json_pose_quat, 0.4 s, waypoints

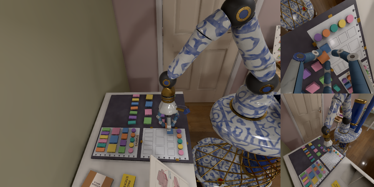R 448 91 50, -1 25 -97, 85 51 12, 31, tips 0 -24 147, 19 11 146, -21 13 146. Base. Camera 473 565 715, 14 -72 -68, -99 -9 -11
{"arm": {"position": [0.448, 0.091, 0.050], "rotation": [0.066, -0.482, -0.867, -0.108], "gripper": 0.031, "thumb": [0.000, -0.024, 0.147], "index": [0.019, 0.011, 0.146], "middle": [-0.021, 0.013, 0.146]}, "base": [0.000, 0.000, 0.000]}

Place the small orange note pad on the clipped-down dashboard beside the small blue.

{"arm": {"position": [0.439, 0.142, 0.044], "rotation": [0.066, -0.490, -0.862, -0.114], "gripper": 0.028, "thumb": [0.000, -0.023, 0.146], "middle": [-0.019, 0.011, 0.146]}}
